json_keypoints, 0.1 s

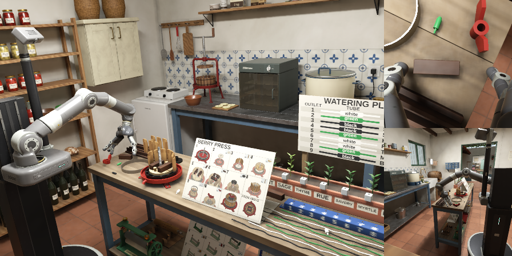R 105 578 42, 13 -48 -87, -96 -27 1, 144, tips 0 -85 176, 30 121 160, 0 82 178, -30 124 157. Base. Camera 1624 -812 799, -54 79 -30, 84 54 -8
{"arm": {"points": [89.8, 635.7, 146.2, 184.1, 600.0, 41.6, 26.5, 555.8, 42.7], "thumb": [0.0, -84.9, 176.0], "index": [30.3, 121.4, 159.9], "middle": [0.0, 82.2, 178.0], "ring": [-30.3, 124.4, 157.3]}, "base": [0.0, 0.0, 0.000]}

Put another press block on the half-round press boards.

{"arm": {"points": [89.9, 635.9, 133.4, 184.5, 600.8, 28.6, 26.2, 556.2, 29.7], "thumb": [0.0, -84.8, 175.5], "index": [30.3, 125.2, 156.2], "middle": [0.0, 82.1, 178.3], "ring": [-30.3, 124.0, 157.8]}}
